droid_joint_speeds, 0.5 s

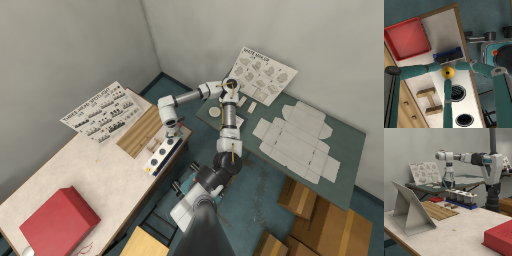R joints 108 55 -95 122 -84 90 105, 413 -158 125, 0 0 -100, -80 60 0, 32, tips 0 -22 199, 19 11 200, -20 11 200. Torso joints 249. Base. Camera 132 -47 986, 25 -25 -93, -70 -71 0

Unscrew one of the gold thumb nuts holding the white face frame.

[0.05, 0.01, -0.06, 0.01, 0.01, -0.03, 1.68, 0.89, 0.000, 0.011, 0.000, -0.013, -0.008, 0.000, 0.014, -0.009, 0.000, 0.000, 0.000, 0.000, 0.000]
